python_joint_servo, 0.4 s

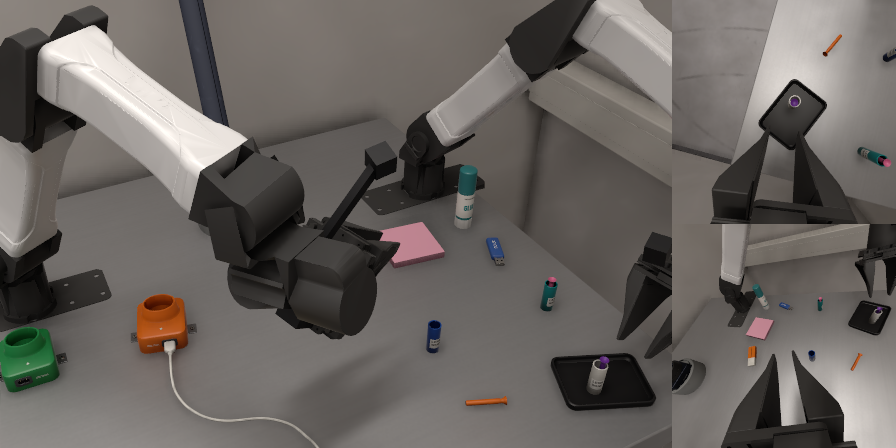R joints 30 28 83 60 34 107, 348 56 1022, -34 76 -56, 93 35 -9, 21. L joints -14 40 72 68 64 80, 508 290 913, 11 -43 -90, -99 -8 -8, 34. Camera 882 -270 1495, -72 37 -58, 45 89 -1
right.servo_j([0.524, 0.489, 1.457, 1.042, 0.602, 1.864])
right.gripper.move(0.021)
left.servo_j([-0.236, 0.700, 1.255, 1.181, 1.112, 1.395])
left.gripper.move(0.034)

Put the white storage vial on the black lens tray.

left.servo_j([-0.273, 0.660, 1.259, 1.184, 1.112, 1.395])
